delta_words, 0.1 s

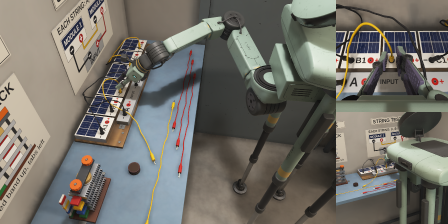R -210 721 830, -68 72 13, 18 0 98, 20. Camera 806, 0 74 68, 100 1 0

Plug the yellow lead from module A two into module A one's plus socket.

R right 21 up 50 near 14 tipnear 1 cw 3 tipright 3
